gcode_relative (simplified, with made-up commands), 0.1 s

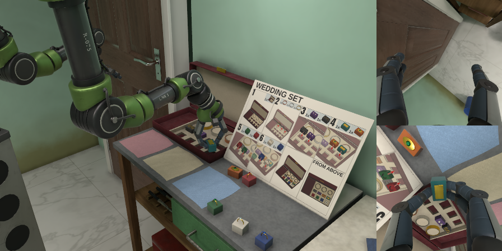R 495 -322 890, 0 0 -100, -70 71 0, 23, tips 0 -21 145, 12 20 146, -12 19 146. L 596 221 955, 48 0 -88, -88 0 -48, 126, tips 0 75 145, 12 -74 147, -12 -74 147. Camera -424 -798 1514, 75 46 -47, 51 -86 -4

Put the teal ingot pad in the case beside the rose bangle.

T1 G91 G1 X9.3 Y4.5 Z-1.7 A0.0 B0.0 C4.5 S8.3
